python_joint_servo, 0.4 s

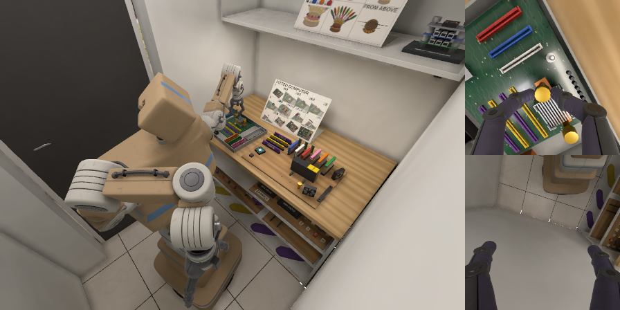R joints 152 4 -146 69 -85 71 35, 404 -242 379, 0 0 -100, 0 100 0, 126, tips 0 -74 146, 0 74 147. L joints 27 120 -131 73 11 37 -58, -146 759 73, -7 9 -99, 73 68 1, 18, tips 0 18 146, 0 -17 146. Torso joints 480. Base. Camera 560 -347 953, -40 59 -70, 84 54 -3
right.servo_j([2.658, 0.066, -2.540, 1.200, -1.479, 1.242, 0.614])
right.gripper.move(0.126)
right.move_thumb(0.000, -0.074, 0.146)
right.move_index(0.000, 0.074, 0.147)
left.servo_j([0.470, 2.090, -2.285, 1.267, 0.199, 0.652, -1.020])
left.gripper.move(0.018)
left.move_thumb(0.000, 0.018, 0.146)
left.move_index(0.000, -0.017, 0.146)
torso.move(0.480)
base.move(0.000, 0.000, 0.000)

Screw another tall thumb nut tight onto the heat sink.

right.servo_j([2.659, 0.067, -2.539, 1.202, -1.480, 1.242, 0.614])
left.servo_j([0.328, 2.005, -2.389, 1.228, 0.509, 0.620, -1.661])
left.gripper.move(0.004)
left.move_thumb(0.000, 0.007, 0.142)
left.move_index(0.000, -0.004, 0.141)
